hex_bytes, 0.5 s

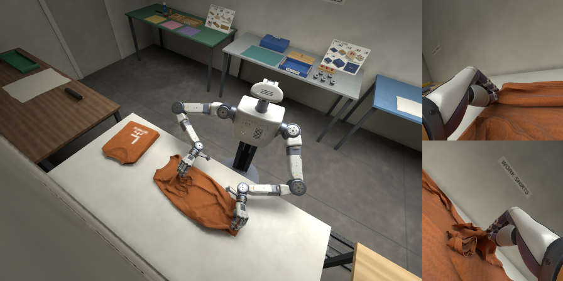R -107 1100 600, -47 57 -67, -9 -79 -61, 0, tips 15 41 125, 22 52 126, 4 50 125, -13 47 122, -28 48 109. L 202 1136 301, -37 62 -69, -17 68 71, 0, tips 14 -37 125, 22 -51 126, 3 -51 127, -12 -48 122, -27 -49 109. Base. Camera 1183, 5 77 63, 100 -7 0

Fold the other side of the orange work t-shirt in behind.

8037EF8037F67FA800FFF80080080080080080080080080080080080080080080080A808803800800800FFF800800800800800800800800800800800800800800800800800800
